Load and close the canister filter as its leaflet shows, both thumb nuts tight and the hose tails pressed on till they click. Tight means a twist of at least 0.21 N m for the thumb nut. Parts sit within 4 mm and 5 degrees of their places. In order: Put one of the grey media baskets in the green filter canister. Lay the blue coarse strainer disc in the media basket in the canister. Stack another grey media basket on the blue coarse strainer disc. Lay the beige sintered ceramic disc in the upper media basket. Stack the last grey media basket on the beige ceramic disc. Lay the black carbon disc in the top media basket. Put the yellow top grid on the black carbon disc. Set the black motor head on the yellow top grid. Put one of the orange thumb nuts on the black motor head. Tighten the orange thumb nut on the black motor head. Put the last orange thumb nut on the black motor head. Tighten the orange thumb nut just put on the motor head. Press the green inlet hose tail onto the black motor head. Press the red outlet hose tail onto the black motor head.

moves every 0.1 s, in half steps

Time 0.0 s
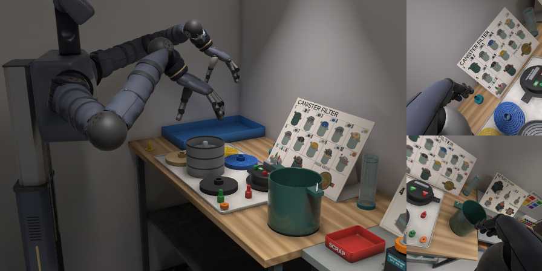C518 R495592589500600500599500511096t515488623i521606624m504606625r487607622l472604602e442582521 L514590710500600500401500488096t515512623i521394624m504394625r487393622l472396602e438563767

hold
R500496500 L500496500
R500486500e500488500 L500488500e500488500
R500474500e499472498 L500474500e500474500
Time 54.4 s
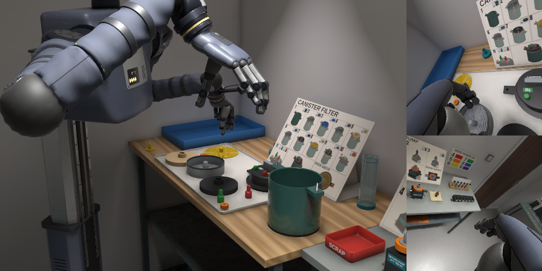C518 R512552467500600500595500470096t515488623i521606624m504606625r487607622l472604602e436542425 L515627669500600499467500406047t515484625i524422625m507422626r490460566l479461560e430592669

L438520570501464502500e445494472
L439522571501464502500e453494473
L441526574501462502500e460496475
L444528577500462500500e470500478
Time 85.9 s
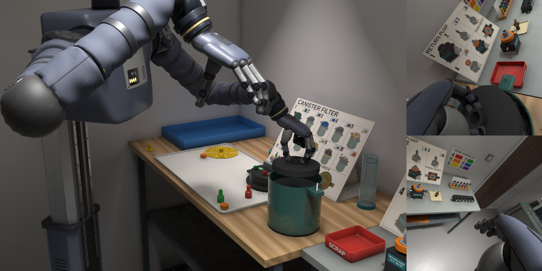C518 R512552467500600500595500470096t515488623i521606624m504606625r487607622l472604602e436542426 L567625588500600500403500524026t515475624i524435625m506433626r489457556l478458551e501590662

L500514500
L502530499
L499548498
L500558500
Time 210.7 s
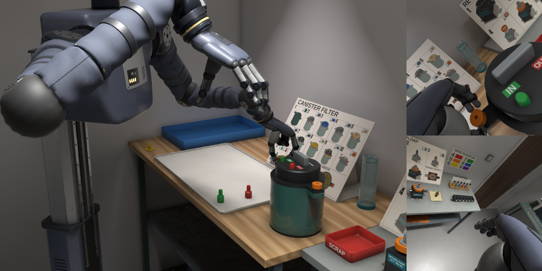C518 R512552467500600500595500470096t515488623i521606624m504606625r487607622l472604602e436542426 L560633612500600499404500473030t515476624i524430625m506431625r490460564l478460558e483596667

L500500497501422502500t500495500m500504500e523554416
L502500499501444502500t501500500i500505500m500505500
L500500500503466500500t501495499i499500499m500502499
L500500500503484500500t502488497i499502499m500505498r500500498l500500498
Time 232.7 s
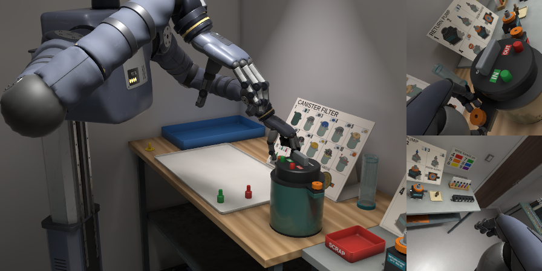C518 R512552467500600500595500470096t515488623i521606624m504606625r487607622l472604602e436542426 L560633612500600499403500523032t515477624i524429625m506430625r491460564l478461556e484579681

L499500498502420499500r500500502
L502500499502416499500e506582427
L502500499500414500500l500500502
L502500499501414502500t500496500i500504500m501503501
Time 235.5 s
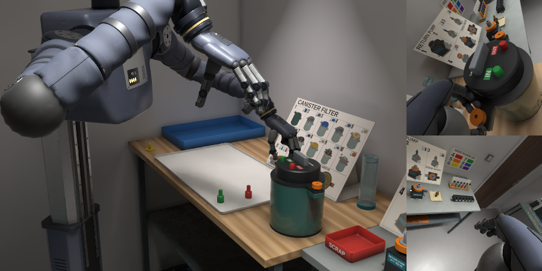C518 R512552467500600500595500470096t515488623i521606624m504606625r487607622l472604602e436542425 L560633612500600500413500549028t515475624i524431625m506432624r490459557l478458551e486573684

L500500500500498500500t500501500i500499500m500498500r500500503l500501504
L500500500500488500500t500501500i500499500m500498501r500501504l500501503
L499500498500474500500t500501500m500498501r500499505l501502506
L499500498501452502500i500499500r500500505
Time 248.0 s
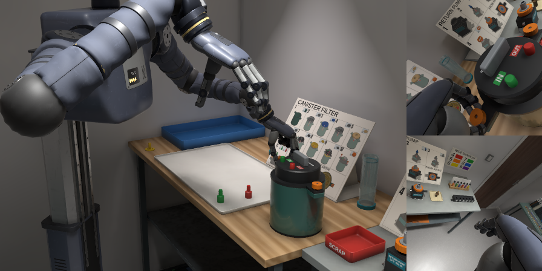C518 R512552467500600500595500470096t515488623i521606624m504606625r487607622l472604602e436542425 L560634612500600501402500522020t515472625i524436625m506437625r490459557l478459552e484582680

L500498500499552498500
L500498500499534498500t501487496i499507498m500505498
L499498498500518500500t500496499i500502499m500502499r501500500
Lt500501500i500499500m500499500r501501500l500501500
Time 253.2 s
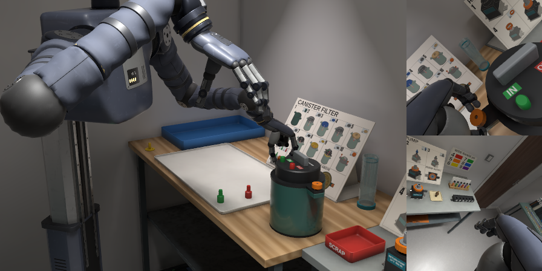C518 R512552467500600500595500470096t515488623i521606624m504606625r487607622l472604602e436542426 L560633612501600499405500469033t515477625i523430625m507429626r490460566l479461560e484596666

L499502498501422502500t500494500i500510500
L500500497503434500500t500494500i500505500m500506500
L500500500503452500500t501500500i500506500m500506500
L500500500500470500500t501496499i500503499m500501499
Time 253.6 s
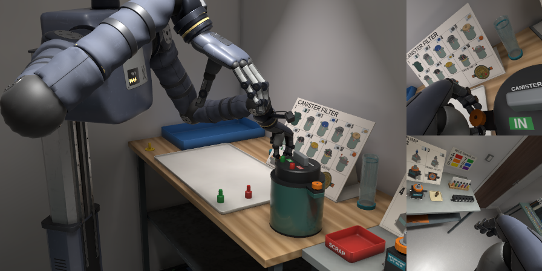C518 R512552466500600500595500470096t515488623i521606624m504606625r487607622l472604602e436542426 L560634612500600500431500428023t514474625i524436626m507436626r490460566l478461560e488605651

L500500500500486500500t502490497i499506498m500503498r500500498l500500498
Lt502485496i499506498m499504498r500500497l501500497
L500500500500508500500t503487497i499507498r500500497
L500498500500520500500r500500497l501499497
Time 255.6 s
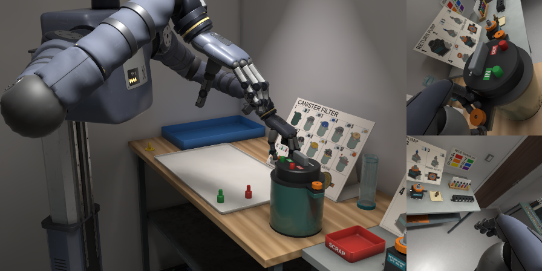C518 R512552467500600500595500470096t515488623i521606624m504606625r487607622l472604602e436542426 L560634612500600500413500549029t515476624i524431626m506432625r491458557l478459551e486573684

Lr499501504l500501503
Lr500501507l501502506
L500502500500488500500i500500499m501499500
L500502500500472500500r500500504l500500503e494520492
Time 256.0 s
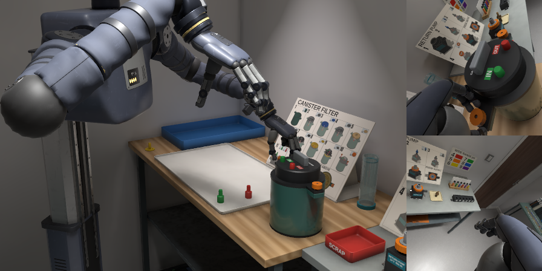C518 R512552467500600500595500470096t515488623i521606624m504606625r487607622l472604602e436542426 L560634612500600500410500543033t515477624i524429625m506429625r491460564l479461558e486574683

L499500498500450500500l500500502
L500500500500430500500r500500502
L500500500500420500500
L500498500502416499500r500500501l500500501
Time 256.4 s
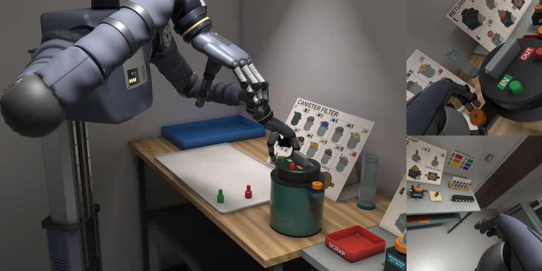C518 R512552467500600500595500470096t515488623i521606624m504606625r487607622l472604602e436542426 L560634613500600500400500492033t515477624i524429625m507429625r490460566l479461559e484587676

L499500498502414499500
L500500497500414500500t500496500i500503500m500504500
L502500499500422500500t500489500i500510500m500510500
L500500500501434502500t500495499i500501500m500502499
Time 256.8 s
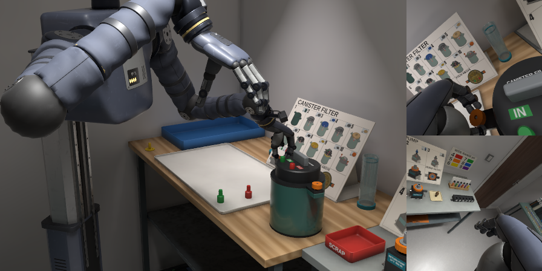C518 R512552466500600500595500470096t515488623i521606624m504606625r487607622l472604602e436542426 L560634612501600499422500437023t515473625i524435625m507435625r490460566l478461560e486603657

L500500500501452502500t501491497i499502499m499502498r500500497l501500498
L500500500503470500500t502485495i499504498m499504497e516510469
L501500502502486499500t503485496m500506498r500500497l501500497
Li499506499m500506499r500500497
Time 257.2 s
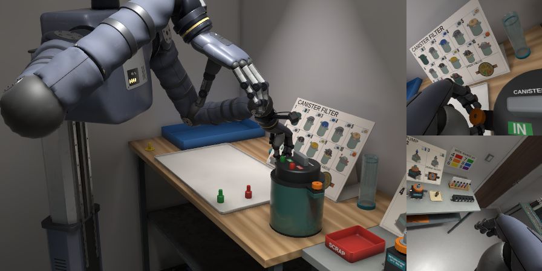C518 R512552466500600500595500470096t515488623i521606624m504606625r487607622l472604602e436542426 L560634612501600500436500423021t514471623i524434624m506435624r490460563l479461557e489606649

L502498503500508500500t503486496l500500498
L503498500500520500500r500500497l500500498
L503500500500540500500r500500497l500500498
L503500500500562500500t502485496l500499498
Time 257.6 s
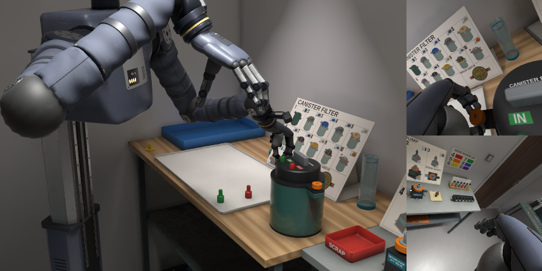C518 R512552466500600500596500470096t515488623i521606624m504606625r487607622l472604602e436542426 L560634612500600500421500438021t515471624i523434625m506436624r491460559l479461554e487604654

L501500502500578500500t502484496i499507498m500506498r500499497l500499498
L503500500500588500500e484430596
L503500500500594500500t501484496l500499498
L502500499498592501500m500505498r499499499
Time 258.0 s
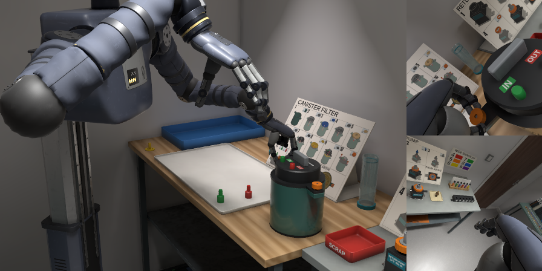C518 R512552467500600500595500470096t515488623i521606624m504606625r487607622l472604602e436542426 L560634612500600501400500498020t516471624i523434625m506436624r491459557l478459552e484591673

L502500499498584501500
L500500500499572498500
L500498500499554498500t500484495r500499499l500499499
L502498499498534501500t500488497i500506499m500504499
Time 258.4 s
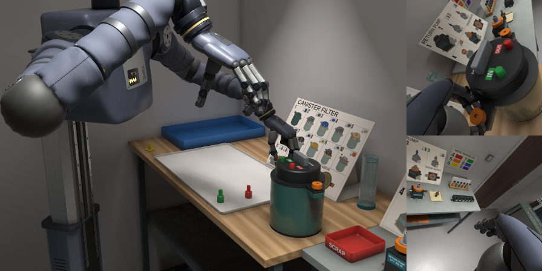C518 R512552467500600500595500470096t515488623i521606624m504606625r487607622l472604602e436542425 L560634612500600501410500544020t516471624i523434625m506436624r490458556l478458551e485575683

L502500499498518501500t500496499i500502499m500502499l501500500
L499500498500508500500t500501500i500499500m500499500r500501501l500501501
L499500498t500502500i499498500m500498500
Lt500503500i500497500m500497500
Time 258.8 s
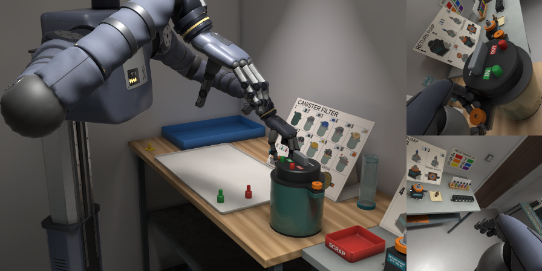C518 R512552467500600500595500470096t515488623i521606624m504606625r487607622l472604602e436542425 L560634612500600500413500549025t516473624i523432625m506434624r490459557l478459552e486572684

Lt500503500i500497500m500497500
Li500499500
Lt500502500m500498500r500500503l501501502
L501500502499488498500i501500500m500498500r500501504l501502503
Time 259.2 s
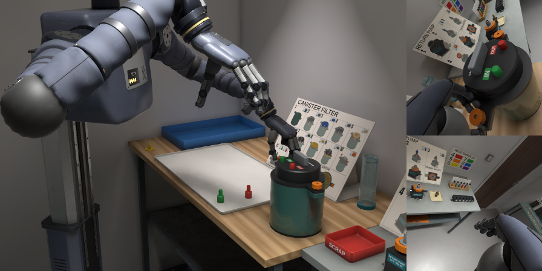C518 R512552467500600500595500470096t515488623i521606624m504606625r487607622l472604602e436542425 L560634612500600500412500548030t516476624i523431625m506431624r490459559l478460553e487573684

L500500500500472500500m500498501l501501506
L499500498500450500500r500501505
L500500500500430500500i500499500l500500504
L500500500500418500500r500499503
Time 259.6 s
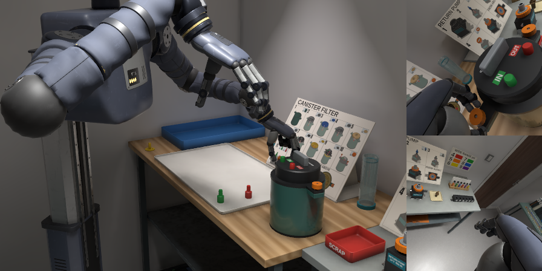C518 R512552467500600500595500470096t515488623i521606624m504606625r487607622l472604602e436542426 L560634612500600500400500509032t516476624i524430625m506430625r490460564l478461559e484583679

L500498500500414500500r500500502
L500500500502414499500r500500502
L502500499503414500500t499496500i500503501m500505500e521568410
L500500497501422502500t499495500i500510501
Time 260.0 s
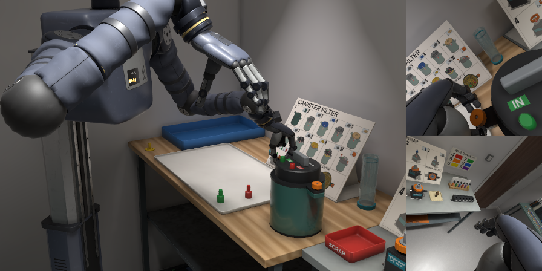C518 R512552467500600500595500470096t515488623i521606624m504606625r487607622l472604602e436542426 L560634612500600500415500447028t515475624i524431626m506432626r490460566l478461559e485600662

L500500497500432500500t500495500i500507500m500505500
L499500498502452499500t501500500i500506500m500505500
L500500500503472500500t501499500i499503499m500501500
L498500501501486502500t501492498i499506498m500503498r500500499
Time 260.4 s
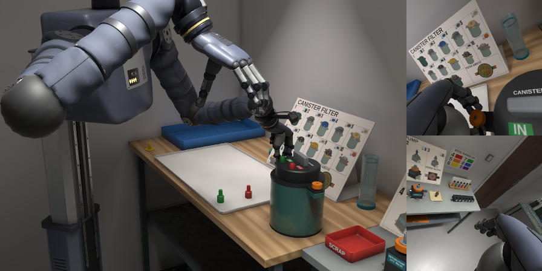C518 R512552466500600500595500470096t515488623i521606624m504606625r487607622l472604602e436542426 L560634612501600500435501424023t514474625i524437626m506435626r490460566l478461559e488606650

L498500501t501485496i499508497m500505497r500500497l501500497
L498500501500508500500t502482495i498510497m500508497
L498498501500520500500r500500497
L498498501500540500500i498510497r500500497l501500498
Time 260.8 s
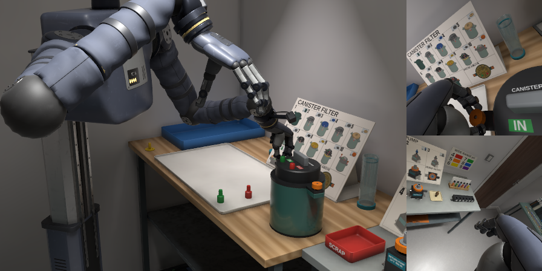C518 R512552466500600500595500470096t515488623i521606624m504606625r487607622l472604602e436542426 L560634612500600500428500430020t515472624i524437626m506436625r490460563l479461556e488605651

L500500500500560500500t500483495r500500497l501499498e486464570
L500500503500576500500r500500497l500500498
L500500503500588500500r500500497l500500498
L498500501500592500500
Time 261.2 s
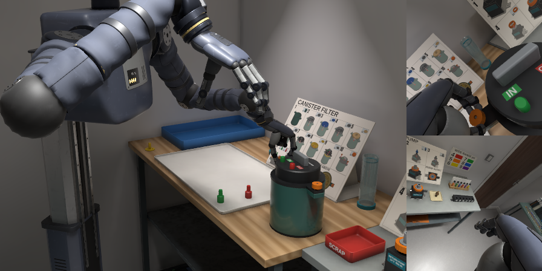C518 R512552466500600500595500470096t515488623i521606624m504606625r487607622l472604602e436542426 L560634612500600501402500482020t515472624i524437626m506437625r491460559l479460554e484595668

L498500501498590501500r500499498l500499498
L500500503498582501500
L500498503500572500500
L500498503499552498500r499499499l500499499
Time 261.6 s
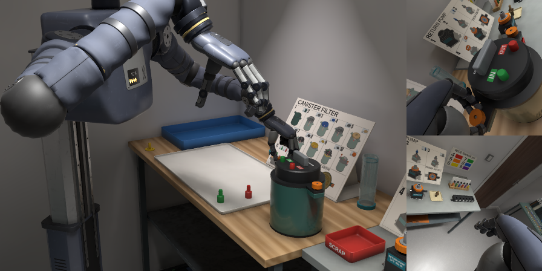C518 R512552466500600500595500470096t515488623i521606624m504606625r487607622l472604602e436542426 L560634612500600501408500538020t515472624i524437626m506436625r491459557l479459552e485578682

L500498503497534500500t500488497i499508498m500505498
L500500503498520501500t500496499i500503499m500502499r501500500
Lt500501500i500499500m500499500r501501501l500501501
L501500502500502500500t500502500i499498500m500498500
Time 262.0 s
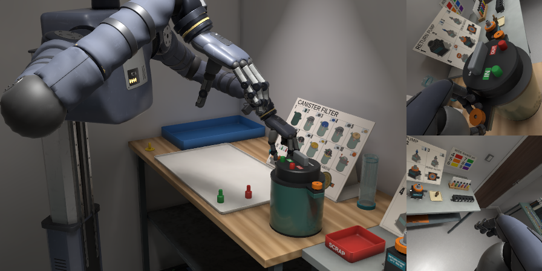C518 R512552467500600500595500470096t515488623i521606624m504606625r487607622l472604602e436542425 L560634612500600500413500549023t515473624i525435626m506435625r491460558l478459552e486573684

Lt500503500i499497500m500497500
Lt500504500i500496500m500496500
L500498500t500504500i500494499m500496500r499501502l500500502
Lt500502500i500496499r499499505
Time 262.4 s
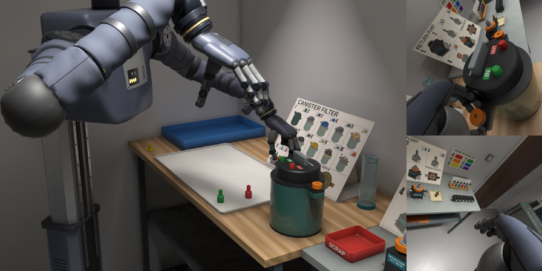C518 R512552467500600500595500470096t515488623i521606624m504606625r487607622l472604602e436542426 L560634612500600500413500549032t515477624i524430625m506430625r490460559l478460553e486573684

L500500500500498500500i499498500r499499505l501501505
L500500500500488500500r500500503
L500500500500474500500r500501503l501501504
L499500498500452500500r500500502l500500502
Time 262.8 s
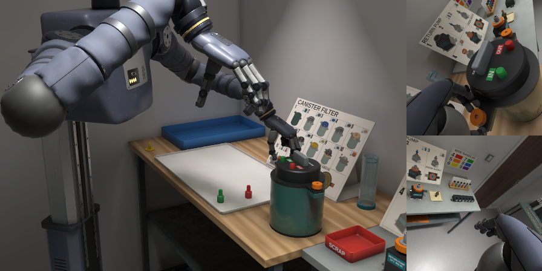C518 R512552467500600500595500470096t515488623i521606624m504606625r487607622l472604602e436542426 L560634612500600500407500537033t515477624i524429626m506430625r490460564l479461558e485575683

L499500498500430500500r500500502e489568460
L500500500500418500500l500500501
L500500500502414499500
L499500498502414499500
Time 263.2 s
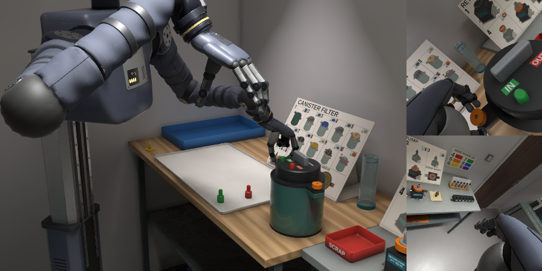C518 R512552467500600500595500470096t515488623i521606624m504606625r487607622l472604602e436542425 L560634613501600499403501477033t515477624i524429626m506430625r490460566l479461560e484592672

L500500497501414502500t500496500i500505500m500504500
L502500499501422502500t500489500i500506500m500505500
L500500497503434500500i500506500m500505500
L499500498502452499500t500501500i500506500m500505500e519520450
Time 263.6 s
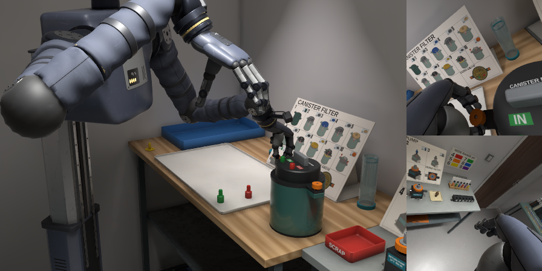C518 R512552466500600500595500470096t515488623i521606624m504606625r487607622l472604602e436542426 L560634612501600500429500430022t513472625i524434626m506434626r490460566l479461560e487604653

L501500502500470500500i500501500m500505500
L501500502501486502500t503492498i499504498m500503498l500500499
L500500500501498502500t503482496i499506498m500503498r500500497l500500497
L499500498500508500500t503480495i499507498m500504498l501500497
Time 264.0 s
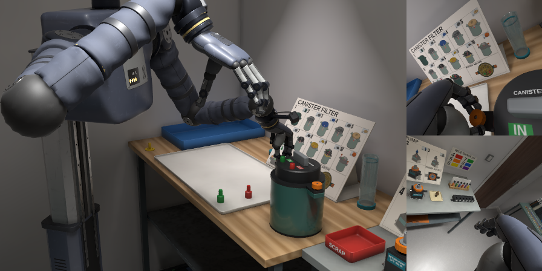C518 R512552467500600500595500470096t515488623i521606624m504606625r487607622l472604602e436542425 L560634612500600500435500424021t514472624i524436625m506436625r490460564l479461558e489606650

L500500500500518500500m500506498r500500497
L501500502500540500500t503481494i499509497m500507497r500500497l501499498
L502500503500560500500l500500498
L501500502500576500500r500500497l500500498
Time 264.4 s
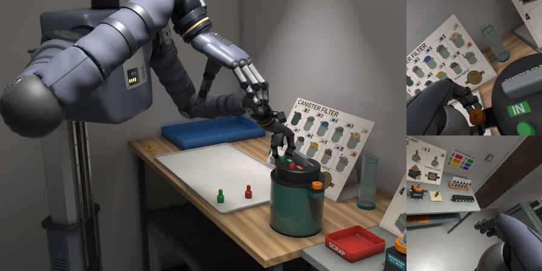C518 R512552467500600500595500470096t515488623i521606624m504606625r487607622l472604602e436542425 L560634612500600501413500451020t515471624i524436625m506436625r490460561l479461555e486602658

L501500502500586500500t501482495r500500497l500500498
L501500502500590500500e490416594
L501500502498590501500r500499498l500499498
L500500500497582500500
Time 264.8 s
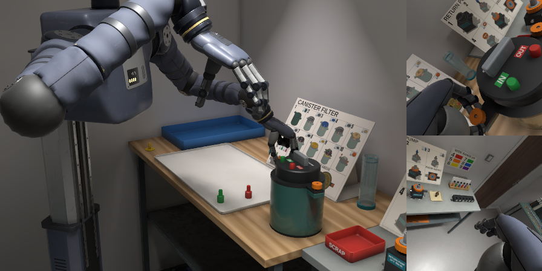C518 R512552467500600500595500470096t515488623i521606624m504606625r487607622l472604602e436542425 L560634612500600501401500514020t515471624i524436625m507436625r490460558l479460553e484585677

L500498500497570500500
L500498500499552498500r500499499l500499499
L502498499500534500500t500486496i499507498m500505498
L500500500500520500500t500495499i499502500m500502500
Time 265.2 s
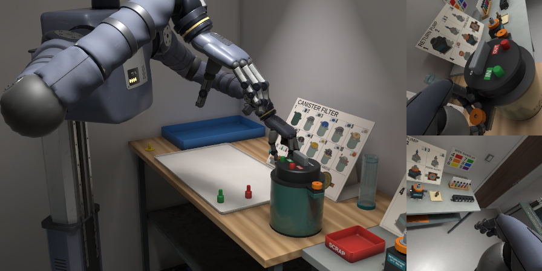C518 R512552467500600500595500470096t515488623i521606624m504606625r487607622l472604602e436542425 L560634612500600501412500547020t515471625i525435625m507436625r490459557l478459551e486573684

Lt500501500i500499500m500499500r500501501l500501501
L500500500t500502500i500498500m500498500
Lt500503500i500497500m500497500
Lt500504500i500496500m500496500
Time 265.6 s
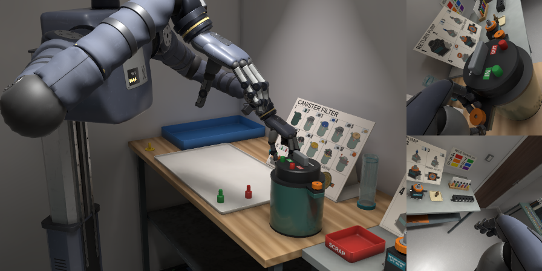C518 R512552467500600500595500470096t515488623i521606624m504606625r487607622l472604602e436542425 L560634612500600500413500549026t515474625i524432626m507433625r491460558l478460552e486572684

Lt500504500r500500502l500500502
Lm500498500r499499505
Li499499500m500499500l501501505
L500500500500488500500r500501503
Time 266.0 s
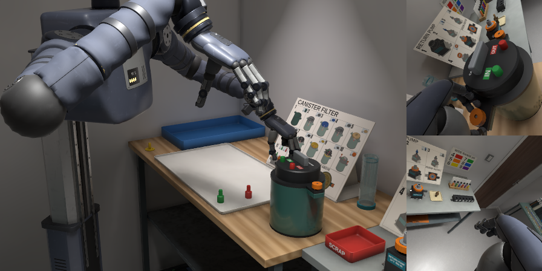C518 R512552467500600500595500470096t515488623i521606624m504606625r487607622l472604602e436542425 L560634612500600500412500548032t515477625i524429626m507430625r490459562l479461556e486572684

L500500500500472500500m500499500r500501503l501501504
L499500498500450500500r500500502l500500502
L500500500500432500500r500500502
L500500500500420500500l500500501
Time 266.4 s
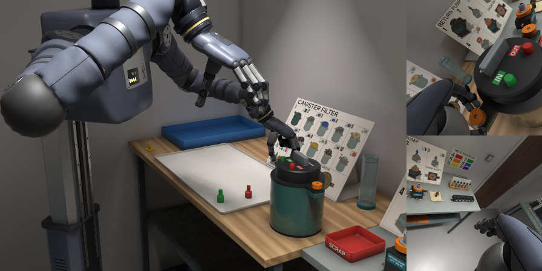C518 R512552467500600500595500470096t515488623i521606624m504606625r487607622l472604602e436542425 L560634612500600500400500508033t515477625i523429626m507429625r490460565l479461559e484583679

L500498500500414500500r500500501
L499500498500414500500
L502500499503416500500t500495500i500505500m500504500
L502500499503422500500t500494500i500506500m500510500e526552416
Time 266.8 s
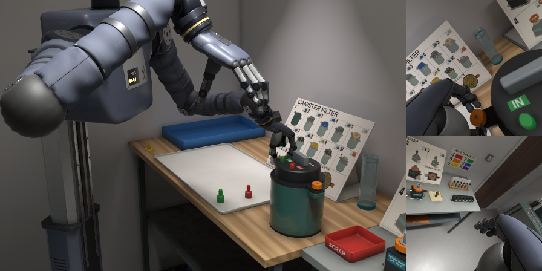C518 R512552467500600500595500470096t515488623i521606624m504606625r487607622l472604602e436542426 L560634612500600499415500448028t515475625i524432626m507432625r490460566l479461560e485600662

L500500497501434502500t500494500i500506500m500505500
L499500498501454502500t501499500i500506500m500505500
L500500500502472499500t502495499i500502499m499502499
L500500500502486499500t503488497i499504498m499506497r500500498l500500498
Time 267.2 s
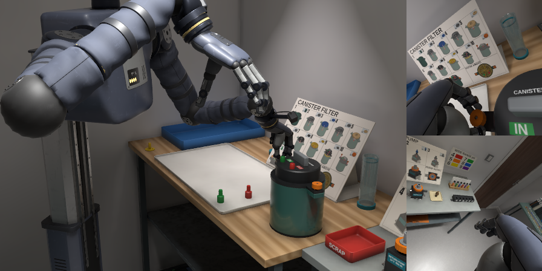C518 R512552467500600500595500470096t515488623i521606624m504606625r487607622l472604602e436542425 L560634612501600500435501424022t513474625i524436625m506436625r490460566l479461560e488605650

Lt503483495i499506498m499507497r500500497l501500497
L500500500500508500500t503487497i499505499m500505498r500500497
L501500502500520500500i499506499m500506498r500500497l501499497
L501500502500540500500t503487497i499507498r500500497
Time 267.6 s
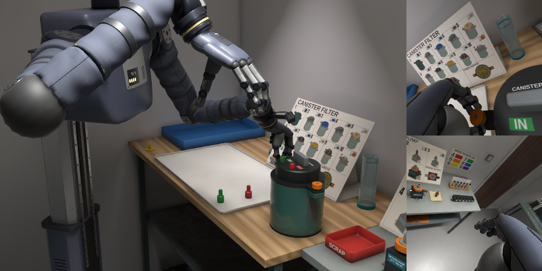C518 R512552466500600500595500470096t515488623i521606624m504606625r487607622l472604602e436542426 L560634612501600500428501431021t515472624i523435626m506437625r490460562l479460556e488605652

L503500500500558500500t501486496r500500497l500500498
L502500499500576500500t501485496m500506498r500500497l500500498e484448584
L500500500500586500500t500487496i499506498m500505498l500500498
L500500500498590501500t501485496i499507498r500499497l500499498
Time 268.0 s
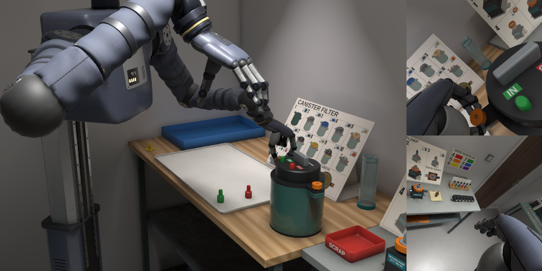C518 R512552467500600500595500470096t515488623i521606624m504606625r487607622l472604602e436542425 L560634612500600501402501482021t515472624i523435625m506437625r490460559l479460553e484595668

L500500500498588501500t501484496i499508498m500507498l500499498
L500500500500580500500t501483495i499509497m500508497
L500500500500570500500r500499499l500499499
L500500500498552501500t500483495
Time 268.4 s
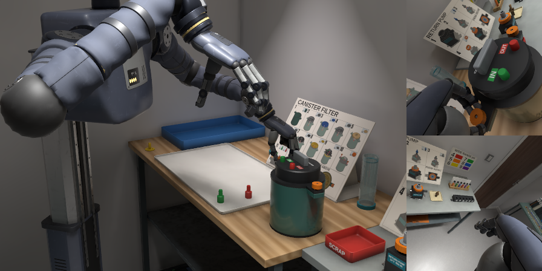C518 R512552467500600500595500470096t515488623i521606624m504606625r487607622l472604602e436542425 L560634612500600501408500538020t515471624i524436625m506437625r490459557l478459551e485578682

L500498500498532501500t500487497i499507499m500506498
L499500498500518500500t500496499i500502499m500502499
L499500498499508498500t500501500i500499500m500499500r500501500l500501500
Lt500502500i500498500m500498500
